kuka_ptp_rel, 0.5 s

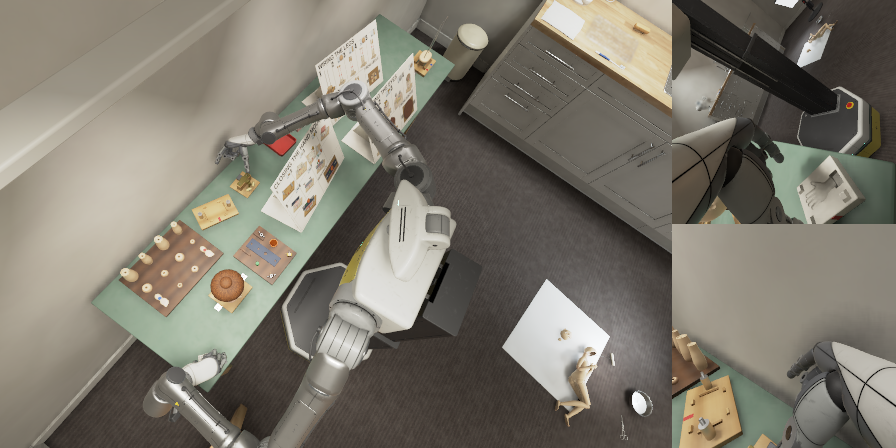R joints 62 52 -87 83 111 -13 16, 706 -174 867, -16 59 -79, 97 26 0, 74, tips 9 -10 133, 17 112 134, 6 47 81, -11 43 72. L joints -8 59 -3 103 101 -92 -129, 363 456 821, 26 -26 -93, 67 74 -3, 50, tips 11 -6 134, 16 -96 136, 7 -47 80, -11 -44 71. Torso joints 808. Base. Camera 214 350 2151, 2 -39 -92, -86 -48 19

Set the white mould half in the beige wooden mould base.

R: PTP_REL {A1 -0.04, A2 -0.01, A3 0.06, A4 -0.03, A5 0.01, A6 -0.04, A7 -0.05}
R: GRIP(73.7)
L: PTP_REL {A1 -0.72, A2 0.59, A3 0.55, A4 -3.13, A5 0.34, A6 -0.92, A7 -3.79}
L: GRIP(50.1)
